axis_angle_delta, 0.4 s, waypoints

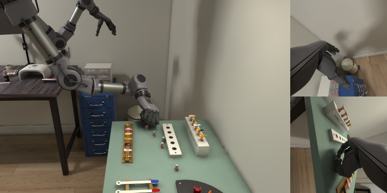R 451 -454 806, -39 -28 -88, 29 -94 17, 0, tips 15 35 108, 21 54 109, 5 44 68, -11 40 61, -27 38 55. L 523 215 1116, 0 0 -100, -100 0 0, 96, tips 15 12 123, 26 -105 124, 5 -106 125, -16 -106 122, -40 -102 103. Base. Camera 36 -1140 1331, 46 78 -42, 87 -50 2

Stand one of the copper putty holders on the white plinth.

right position: 0.0 -0.1 0.6; rotation: 0.51 -0.86 -0.09 5.6; gripper: 0.1; thumb: 0.1 0.3 -0.1; index: 0.0 -0.2 -0.2; middle: 0.0 0.0 0.0; ring: 0.0 0.0 -0.1; little: 0.0 0.0 0.0
left position: 0.0 0.0 0.0
base: 0.0 0.0 0.0
